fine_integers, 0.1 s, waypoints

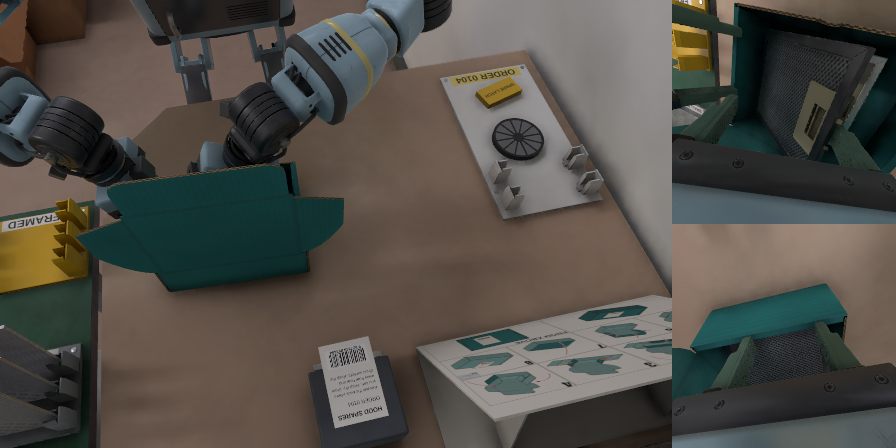R 526 -154 95, 2 27 -96, -100 7 0, 70. L 560 -49 121, -4 -44 -90, 6 89 -45, 103. Base. Camera 1015 36 799, -48 11 -87, 23 97 0
52580,-15447,9493,-19958,21414,2694,7011,55987,-4890,12089,-1078,-30370,7139,10275,0,0,0

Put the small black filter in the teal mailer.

52580,-15494,8701,-19890,21492,2459,6953,56146,-4573,10041,-1060,-30414,6969,11000,-47,17,-2
